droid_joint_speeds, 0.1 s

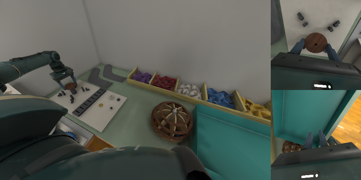R joints 132 79 -121 123 -78 95 -84, 349 -343 1032, 0 0 -100, -81 -59 -1, 21. L joints 76 87 -85 63 94 -82 -118, 347 678 909, 0 0 -100, -100 6 0, 73. Torso joints 392. Base. Head 26 43. Camera 104 36 1325, 66 32 -68, 44 -90 0

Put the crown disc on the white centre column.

[0.00, 0.00, 0.00, 0.00, 0.00, 0.00, 0.00, 0.81, 0.17, 0.17, 0.22, 0.57, -0.16, -0.36, 0.41, 0.39, 0.000, 0.000, 0.000, 0.00, 0.00, 0.00]
